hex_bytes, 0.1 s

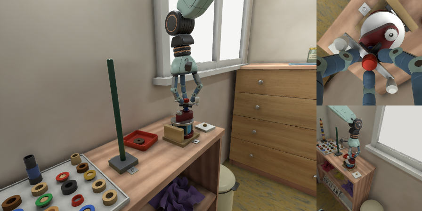R 95 143 560, 8 100 -4, -87 9 48, 29, tips 0 -23 147, 19 11 147, -19 11 146. Base. Camera 289, -1 28 96, 100 5 0

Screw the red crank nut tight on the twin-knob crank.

800800800800800800DF5800800800800800800800800800800800800
